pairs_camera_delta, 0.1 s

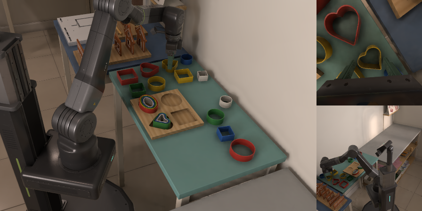R 59 -204 1567, -4 77 63, 14 -62 77, 78. Base. Camera 877, 4 -77 -64

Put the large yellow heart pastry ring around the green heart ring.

position x=+0 y=+9 z=+7
